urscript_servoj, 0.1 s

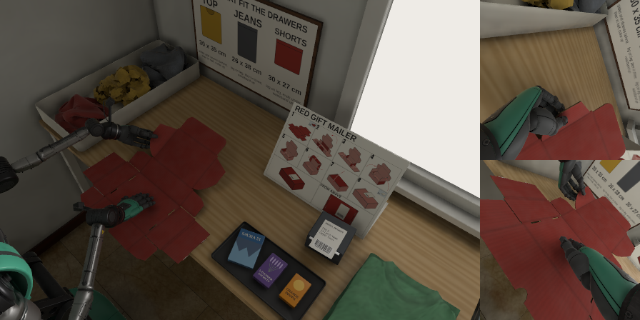R joints 8 13 -35 111 1 -70 18, 423 -18 770, 0 1 -100, 93 36 1, 30, tips 55 104 74, 27 144 96, 6 154 102, -17 145 97, -40 123 85. L joints 36 18 -18 69 41 -44 101, 697 156 860, 54 -81 -23, -49 -52 70, 0, tips 17 -41 124, 23 -54 125, 3 -52 125, -13 -49 121, -28 -51 109. Torso joints 271. Base. Camera 171 -729 1854, 50 43 -76, 66 -75 1
servoj([0.1403, 0.2216, -0.6127, 1.9393, 0.0233, -1.2186, 0.3175]) # right
rq_move(174) # right
set_thumb([0.055, 0.104, 0.074]) # right
set_index([0.027, 0.144, 0.096]) # right
set_middle([0.006, 0.154, 0.102]) # right
set_ring([-0.017, 0.145, 0.097]) # right
set_little([-0.040, 0.123, 0.085]) # right
servoj([0.6325, 0.3088, -0.3217, 1.2123, 0.7150, -0.7725, 1.7633]) # left
rq_move(255) # left
set_thumb([0.017, -0.041, 0.124]) # left
set_index([0.023, -0.054, 0.125]) # left
set_middle([0.003, -0.052, 0.125]) # left
set_ring([-0.013, -0.049, 0.121]) # left
set_little([-0.028, -0.051, 0.109]) # left
set_torso([0.271])
set_base([0.000, 0.000, 0.0000])

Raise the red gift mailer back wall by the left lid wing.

servoj([0.1526, 0.2125, -0.6097, 1.9150, 0.0384, -1.2533, 0.3147]) # right
rq_move(215) # right
set_index([0.027, 0.145, 0.095]) # right
set_middle([0.001, 0.141, 0.114]) # right
servoj([0.6390, 0.3514, -0.3283, 1.2233, 0.8484, -0.7820, 1.6075]) # left
set_thumb([0.017, -0.069, 0.111]) # left
set_index([0.020, -0.038, 0.118]) # left
set_middle([0.004, -0.045, 0.122]) # left
set_ring([-0.012, -0.045, 0.119]) # left
